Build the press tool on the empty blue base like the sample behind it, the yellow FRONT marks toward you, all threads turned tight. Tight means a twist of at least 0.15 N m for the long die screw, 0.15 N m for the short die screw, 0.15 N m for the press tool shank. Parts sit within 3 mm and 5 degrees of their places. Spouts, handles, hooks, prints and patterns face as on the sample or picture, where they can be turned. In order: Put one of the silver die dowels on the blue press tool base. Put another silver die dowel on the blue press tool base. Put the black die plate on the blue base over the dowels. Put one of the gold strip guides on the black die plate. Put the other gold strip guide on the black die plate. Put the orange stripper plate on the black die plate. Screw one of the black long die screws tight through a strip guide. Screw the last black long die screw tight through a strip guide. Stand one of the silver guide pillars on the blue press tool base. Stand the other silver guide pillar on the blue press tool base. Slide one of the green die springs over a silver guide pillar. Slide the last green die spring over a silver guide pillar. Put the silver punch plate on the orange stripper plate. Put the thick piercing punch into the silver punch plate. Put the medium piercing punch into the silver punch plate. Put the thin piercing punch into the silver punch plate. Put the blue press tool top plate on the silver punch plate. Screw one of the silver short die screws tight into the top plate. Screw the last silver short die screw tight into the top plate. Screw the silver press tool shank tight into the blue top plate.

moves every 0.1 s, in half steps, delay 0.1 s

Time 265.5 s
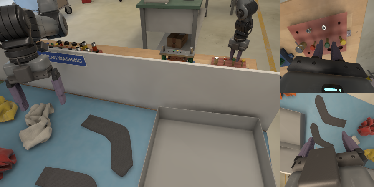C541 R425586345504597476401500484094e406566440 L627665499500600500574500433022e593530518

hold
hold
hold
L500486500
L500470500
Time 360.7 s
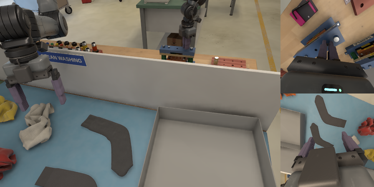C541 R425586345504597476401500484094e406566440 L556643509500600500531500405011e601510515

L502500499500616500500
L502500499500618500500e501500492
L502500499500618500500
L502500499500616500500
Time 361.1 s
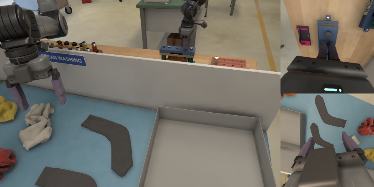C541 R425586345504597476401500484094e406566440 L556643509500600500446500416011e601510515

L502500499500616500500
L502500499500618500500
L502500499500618500500
L500500497500616500500
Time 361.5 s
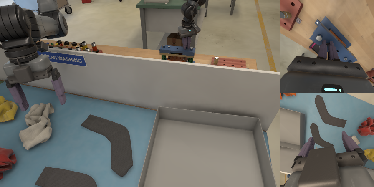C541 R425586345504597476401500484094e406566440 L556643509500600500401500490011e601510514

L500500497500616500500
L500500497500618500500
L500500497500612500510
L499500498500584500506
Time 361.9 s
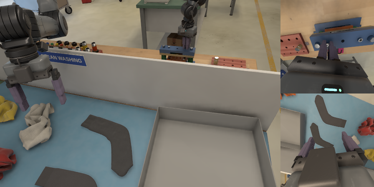C541 R425586345504597476401500484094e406566440 L556643509500600500429500570011e601510514

L499500498500552500500
L499500498500524500500
hold
hold
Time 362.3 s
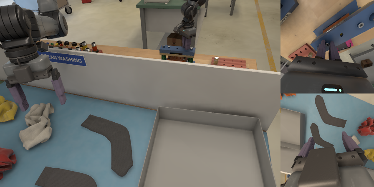C541 R425586345504597476401500484094e406566440 L556643509500600500456500590017e601510514

L501500502500500500500
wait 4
L498500501500484500500
L498500501500462500500
L500500500500428500500
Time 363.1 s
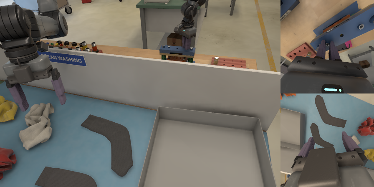C541 R425586345504597476401500484094e406566440 L556643509500600500449500586017e601510514

L500500500500398500500
L500500500500384500500
L500500500500382500500
L500500500500382500500
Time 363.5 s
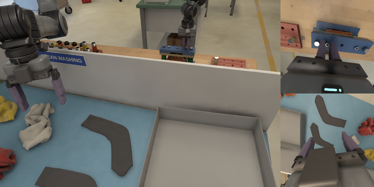C541 R425586345504597476401500484094e406566440 L556643509500600500404500526017e601510514

L502500499500382500500
L500500500500382500500
L500500500499382498500
L500500500499382498500
